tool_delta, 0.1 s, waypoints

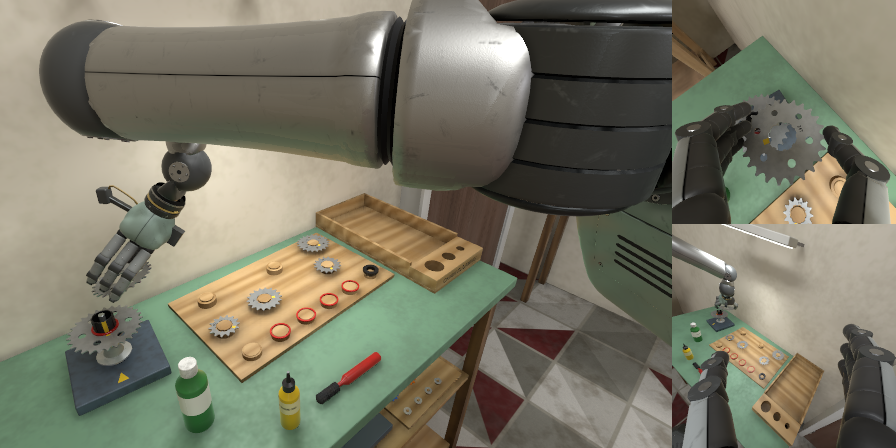R 352 66 749, -92 28 28, 19 -31 93, 126, tips 0 -75 145, 23 74 147, 0 74 147, -23 74 147. L -375 422 572, -59 79 -14, -3 15 99, 84, tips 0 56 145, 23 -45 147, 0 -46 147, -23 -56 146. Base. Camera 603, 1 49 87, 100 -2 0

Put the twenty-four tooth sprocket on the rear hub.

R499500500500500500500 L502468519507501491486t500492501i500500500m500500500r500510501 B500500500
